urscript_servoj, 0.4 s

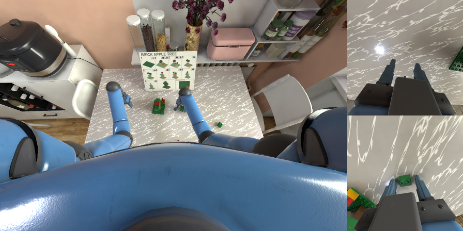R joints -17 12 79 0 -91 48, 492 -87 19, 0 0 -100, -51 -86 0, 52. L joints 16 14 86 0 -100 -23, 509 335 73, 0 0 -100, -13 -99 0, 52. Torso joints 726. Base. Camera 88 -2 857, 38 -1 -92, -3 -100 0
servoj([-0.3051, 0.2151, 1.3724, -0.0026, -1.5868, 0.8448]) # right
rq_move(115) # right
servoj([0.2712, 0.2490, 1.4946, -0.0029, -1.7423, -0.3987]) # left
rq_move(115) # left
set_torso([0.726])
set_base([0.000, 0.000, 0.0000])

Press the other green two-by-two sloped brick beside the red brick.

servoj([-0.3050, 0.2142, 1.3754, -0.0027, -1.5886, 0.8448]) # right
rq_move(224) # right
set_base([0.000, 0.000, -0.0002])
